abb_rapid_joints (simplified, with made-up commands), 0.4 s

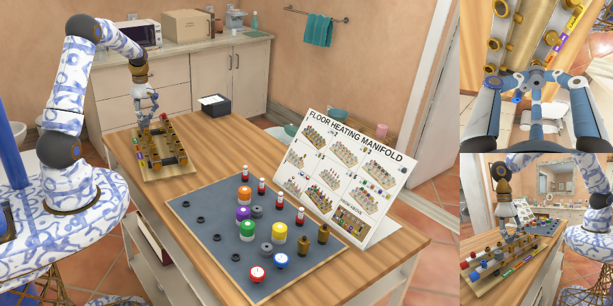R joints -45 33 -2 91 3 56 -123, 427 346 155, -1 2 -100, -96 28 1, 26, tips 0 -21 146, 19 11 146, -18 10 147. Torso joints 592. Base. Camera -25 -960 801, 47 71 -52, 84 -55 1
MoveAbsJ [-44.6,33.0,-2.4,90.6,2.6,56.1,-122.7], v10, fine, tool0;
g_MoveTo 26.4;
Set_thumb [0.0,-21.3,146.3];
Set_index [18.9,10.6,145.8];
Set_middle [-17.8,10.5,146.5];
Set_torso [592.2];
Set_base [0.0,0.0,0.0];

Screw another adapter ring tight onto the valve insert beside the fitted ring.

MoveAbsJ [-43.8,33.9,-2.0,90.4,3.1,55.9,-123.4], v10, fine, tool0;
g_MoveTo 11.0;
Set_thumb [0.0,-9.9,141.3];
Set_index [5.8,3.5,139.7];
Set_middle [-2.6,0.6,138.5];
